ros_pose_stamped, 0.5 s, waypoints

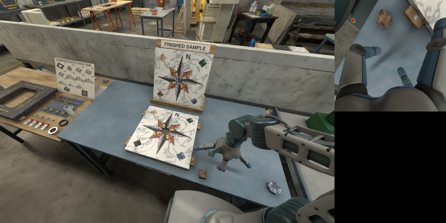R 346 19 74, 0 0 -100, 100 -5 0, 69, tips 0 -44 157, 124 0 138, 0 44 158, -124 0 138. Base. Camera 16 187 692, 65 21 -73, 30 -95 0
pose: {position: {x: 0.3463, y: 0.0190, z: 0.0742}, orientation: {x: 0.723, y: 0.691, z: 0.002, w: 0.001}}
gripper: {position: 0.0690}
thumb: {thumb_x: 0.0000, thumb_y: -0.0440, thumb_z: 0.1573}
index: {index_x: 0.1237, index_y: 0.0000, index_z: 0.1383}
middle: {middle_x: 0.0000, middle_y: 0.0439, middle_z: 0.1577}
ring: {ring_x: -0.1239, ring_y: 0.0000, ring_z: 0.1382}
base: {forward: 0.0000, left: 0.0000, turn_left: 0.000}

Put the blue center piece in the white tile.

pose: {position: {x: 0.3177, y: -0.1705, z: 0.0720}, orientation: {x: 0.585, y: 0.811, z: -0.001, w: 0.002}}
gripper: {position: 0.0691}
thumb: {thumb_x: 0.0000, thumb_y: -0.0441, thumb_z: 0.1573}
index: {index_x: 0.1230, index_y: 0.0000, index_z: 0.1389}
middle: {middle_x: 0.0000, middle_y: 0.0443, middle_z: 0.1575}
ring: {ring_x: -0.1240, ring_y: 0.0000, ring_z: 0.1377}
base: {forward: 0.0002, left: 0.0000, turn_left: 0.000}
